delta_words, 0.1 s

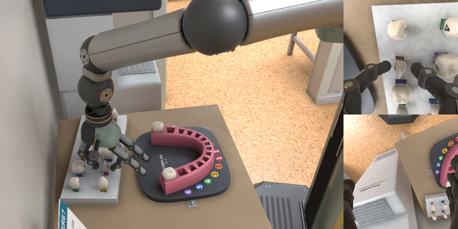R 153 519 1007, 0 100 0, -12 0 -99, 126, tips 0 -75 145, 23 74 147, 0 74 147, -23 74 147. L -156 731 700, -1 100 0, -99 -1 11, 26, tips 0 23 145, 23 -102 129, 0 -21 147, -23 -102 129. Camera 790, 1 63 78, 100 -2 0

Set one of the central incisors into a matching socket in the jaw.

R right 0 tipaway 0 L right 0 close 4t500497500i500499500m500504500r500499500
